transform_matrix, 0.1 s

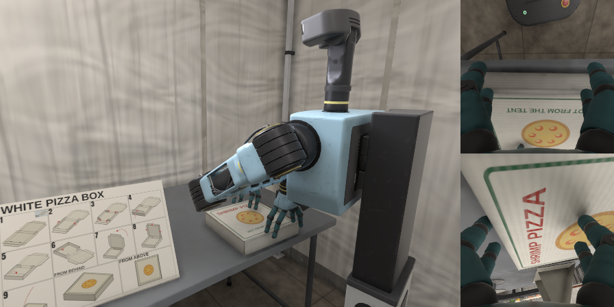R 468 -134 67, -7 45 -89, -97 20 17, 96, tips 19 -57 131, 19 55 132, -19 57 131, -19 -57 131. L 219 -58 79, 5 -2 -100, 21 98 -1, 112, tips 19 66 132, 19 -66 131, -19 -66 131, -19 66 131. Base. Camera -233 710 548, 67 -71 -23, -73 -68 1
right matrix: -0.252 -0.965 -0.068 0.468 -0.873 0.196 0.446 -0.134 -0.417 0.172 -0.892 0.067; gripper: 0.096; thumb: 0.019 -0.057 0.131; index: 0.019 0.055 0.132; middle: -0.019 0.057 0.131; ring: -0.019 -0.057 0.131
left matrix: -0.977 0.209 0.048 0.219 0.208 0.978 -0.016 -0.058 -0.050 -0.006 -0.999 0.079; gripper: 0.112; thumb: 0.019 0.066 0.132; index: 0.019 -0.066 0.131; middle: -0.019 -0.066 0.131; ring: -0.019 0.066 0.131
base: 0.000 0.000 0.000

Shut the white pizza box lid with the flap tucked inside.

right matrix: -0.250 -0.966 -0.066 0.465 -0.873 0.196 0.447 -0.144 -0.418 0.170 -0.892 0.101; index: 0.019 0.056 0.131
left matrix: -0.977 0.210 0.048 0.230 0.209 0.978 -0.016 -0.050 -0.051 -0.006 -0.999 0.111; thumb: 0.019 0.065 0.132; middle: -0.019 -0.066 0.132; ring: -0.019 0.065 0.130
